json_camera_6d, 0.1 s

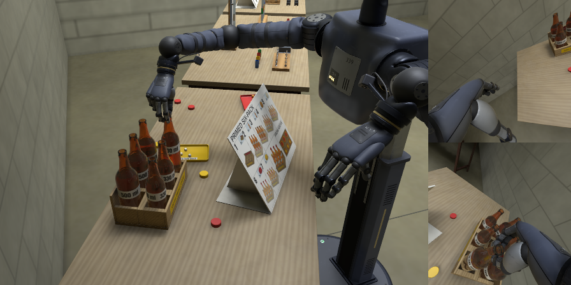R -153 -83 1288, 2 84 54, -29 52 -80, 17, tips 15 29 124, 25 62 126, 6 60 126, -10 43 56, -22 42 51. L 257 79 797, 2 84 54, 94 -20 27, 96, tips 15 12 123, 21 -106 124, 4 -106 125, -13 -107 122, -28 -104 102. Base. Camera 903, -2 -84 -54
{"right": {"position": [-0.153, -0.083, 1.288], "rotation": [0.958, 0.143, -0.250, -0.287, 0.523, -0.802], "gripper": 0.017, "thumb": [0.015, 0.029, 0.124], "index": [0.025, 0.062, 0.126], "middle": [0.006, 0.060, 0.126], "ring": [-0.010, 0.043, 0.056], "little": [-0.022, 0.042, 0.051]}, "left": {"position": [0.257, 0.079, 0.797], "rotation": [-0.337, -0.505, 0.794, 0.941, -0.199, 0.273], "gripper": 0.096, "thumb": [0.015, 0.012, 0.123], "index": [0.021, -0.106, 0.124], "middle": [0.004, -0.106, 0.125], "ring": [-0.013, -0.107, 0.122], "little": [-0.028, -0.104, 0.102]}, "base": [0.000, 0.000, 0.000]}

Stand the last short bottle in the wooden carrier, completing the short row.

{"right": {"position": [-0.152, -0.068, 1.298], "rotation": [0.958, 0.143, -0.250, -0.287, 0.524, -0.802], "gripper": 0.002, "thumb": [0.017, 0.050, 0.117], "index": [0.022, 0.048, 0.121], "middle": [0.006, 0.051, 0.122], "ring": [-0.011, 0.042, 0.056], "little": [-0.021, 0.042, 0.051]}, "left": {"position": [0.258, 0.079, 0.797], "rotation": [-0.337, -0.506, 0.794, 0.941, -0.198, 0.274], "gripper": 0.096, "thumb": [0.015, 0.012, 0.123], "index": [0.021, -0.106, 0.124], "middle": [0.004, -0.106, 0.125], "ring": [-0.013, -0.107, 0.122], "little": [-0.028, -0.104, 0.102]}, "base": [0.000, 0.000, 0.000]}
